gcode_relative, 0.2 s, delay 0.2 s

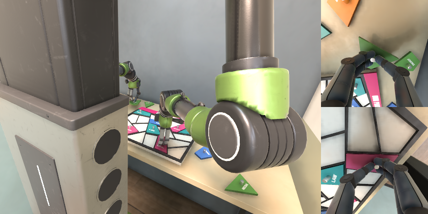R 260 -59 843, -4 2 -100, -83 -56 2, 0, tips 0 -8 145, 12 7 147, -12 9 147. L 568 321 857, 0 0 -100, 97 -23 0, 1, tips 0 9 146, 12 -7 146, -12 -10 147. Base. Camera -284 -296 1267, 83 40 -40, 46 -88 8

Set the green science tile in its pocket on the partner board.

T1 G91 G1 X0.1 Y-0.1 Z10.1 A0.0 B0.0 C-0.2 S22.5
T1 M100 (thumb) 0.0 -3.1 -0.2
T1 M100 (index) 0.0 2.6 -0.3
T1 M100 (middle) 0.0 3.5 0.5
T2 G91 G1 X-32.5 Y-16.0 Z4.3 A-0.2 B-0.2 C-10.6 S0.0
